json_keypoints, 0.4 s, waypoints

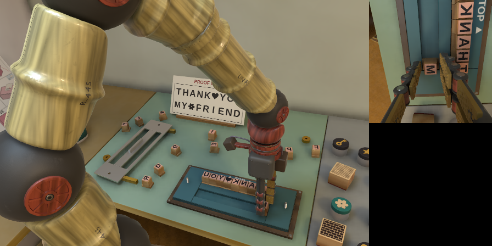R 288 -270 45, -1 0 -100, 94 -33 -1, 33. Base. Camera -248 -199 675, 81 14 -57, 10 -99 -11
{"arm": {"points": [289.1, -270.2, 165.2, 263.5, -261.8, 45.4, 313.1, -279.1, 45.1]}, "base": [0.0, 0.0, 0.000]}

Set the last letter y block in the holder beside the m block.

{"arm": {"points": [323.1, -229.6, 204.8, 296.5, -225.2, 84.9, 348.2, -234.5, 84.6]}, "base": [0.2, 0.1, 0.000]}
